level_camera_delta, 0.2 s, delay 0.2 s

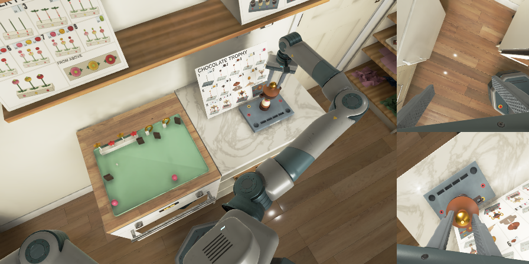R 354 966 755, 0 100 0, -97 0 26, 40. L -661 991 -234, 0 100 0, 52 0 85, 128. Base. Camera 2063, -1 89 46, 100 2 0

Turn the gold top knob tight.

R500501500500391500500 L500500500500500500500 B500500500
